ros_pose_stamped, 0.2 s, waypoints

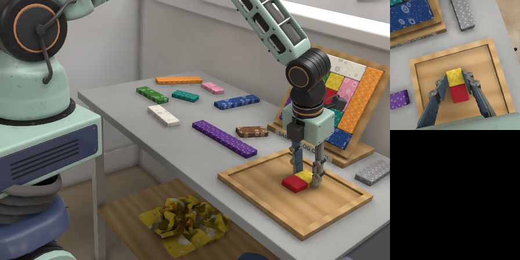R 523 -337 37, 30 -7 -95, -23 -97 0, 43. Base. Camera -297 -595 521, 72 53 -44, 62 -78 8
pose: {position: {x: 0.5230, y: -0.3370, z: 0.0370}, orientation: {x: 0.981, y: -0.116, z: 0.157, w: 0.019}}
gripper: {position: 0.0431}
base: {forward: 0.0000, left: 0.0000, turn_left: 0.000}

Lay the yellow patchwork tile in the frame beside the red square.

pose: {position: {x: 0.5230, y: -0.3370, z: 0.0369}, orientation: {x: 0.981, y: -0.113, z: 0.158, w: 0.017}}
gripper: {position: 0.0533}
